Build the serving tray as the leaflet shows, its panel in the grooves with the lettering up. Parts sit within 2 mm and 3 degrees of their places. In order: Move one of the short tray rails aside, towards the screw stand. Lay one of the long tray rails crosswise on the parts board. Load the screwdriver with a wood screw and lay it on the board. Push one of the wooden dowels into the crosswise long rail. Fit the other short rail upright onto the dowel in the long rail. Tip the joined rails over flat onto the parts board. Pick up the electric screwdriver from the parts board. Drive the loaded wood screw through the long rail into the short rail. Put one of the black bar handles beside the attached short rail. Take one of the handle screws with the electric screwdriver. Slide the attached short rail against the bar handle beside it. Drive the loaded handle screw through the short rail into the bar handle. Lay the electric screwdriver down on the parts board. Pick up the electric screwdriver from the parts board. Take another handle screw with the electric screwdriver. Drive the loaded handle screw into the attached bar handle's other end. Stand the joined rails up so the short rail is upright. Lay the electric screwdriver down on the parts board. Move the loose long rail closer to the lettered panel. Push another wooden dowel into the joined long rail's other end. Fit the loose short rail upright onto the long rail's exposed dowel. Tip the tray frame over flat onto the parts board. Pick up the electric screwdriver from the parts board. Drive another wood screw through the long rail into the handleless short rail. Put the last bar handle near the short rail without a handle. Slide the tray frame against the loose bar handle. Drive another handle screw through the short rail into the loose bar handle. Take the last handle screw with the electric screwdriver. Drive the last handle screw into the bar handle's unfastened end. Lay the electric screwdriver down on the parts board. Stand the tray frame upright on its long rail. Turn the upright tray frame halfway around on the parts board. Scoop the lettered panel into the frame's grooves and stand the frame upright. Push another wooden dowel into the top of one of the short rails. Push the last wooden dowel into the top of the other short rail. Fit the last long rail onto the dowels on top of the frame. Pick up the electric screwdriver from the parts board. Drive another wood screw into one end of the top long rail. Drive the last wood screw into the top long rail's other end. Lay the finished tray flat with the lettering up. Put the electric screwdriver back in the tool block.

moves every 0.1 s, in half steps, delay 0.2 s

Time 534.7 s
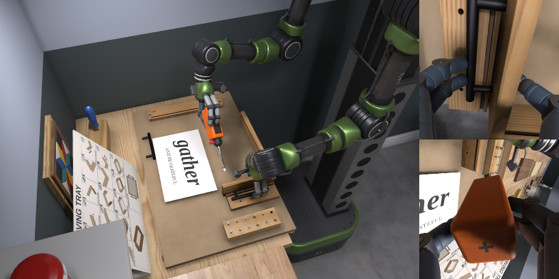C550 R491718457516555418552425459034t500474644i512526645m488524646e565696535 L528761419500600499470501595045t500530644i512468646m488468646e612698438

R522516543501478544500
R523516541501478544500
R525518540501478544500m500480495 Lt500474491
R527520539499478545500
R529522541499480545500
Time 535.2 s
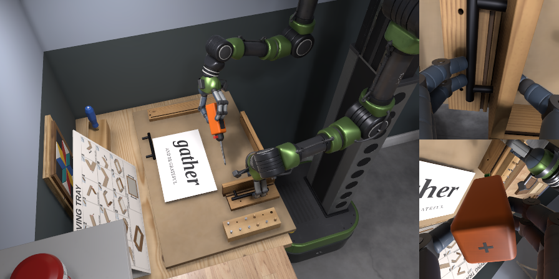C550 R495722465511560421576444468034t500474644i512526645m488524647e578698543 L528761419500600499470501595045t500530644i512468646m488468646e612698438

R531522540499480545500
R531524540500480547500
R531524538500480547500
R531524538499480545500
R530524536498482543500
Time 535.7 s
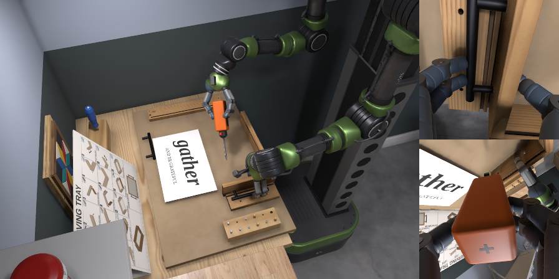C550 R501727474503562422595475483033t500474644i512526645m488524647e594697550 L528761419500600499470501595045t500530644i512468646m488468646e612698438

R526528531498486537500
R521534524499490528500
R512538517500494517500
R507538508
R503526503
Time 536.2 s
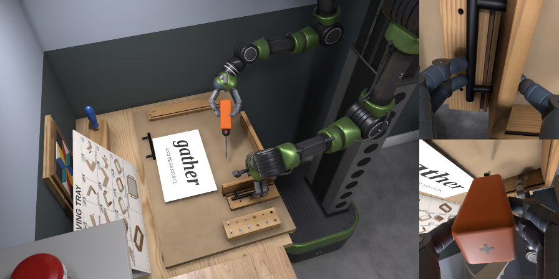C550 R505733479496562421600498493033t500474644i512526645m488524647e606694554 L528761419500600499470501595045t500530644i512468646m488468646e612698438

hold
hold
hold
hold
R500508500
